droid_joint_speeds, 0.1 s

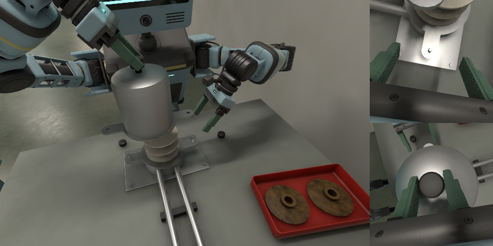R joints 153 28 -68 81 -55 93 -14, 477 -56 406, 5 57 -82, 100 -9 0, 33. L joints 132 52 -79 117 -65 70 -24, 455 111 165, 1 -58 -82, -100 -1 0, 84. Torso joints 292. Base. Camera 908 -59 571, -73 18 -65, 28 96 -5

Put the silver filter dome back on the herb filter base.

[-0.07, 0.01, 0.02, 0.33, -0.01, -0.19, 0.14, 1.00, 0.00, -0.01, 0.00, 0.00, 0.00, 0.00, 0.00, 0.23, 0.000, 0.000, 0.000, 0.00]
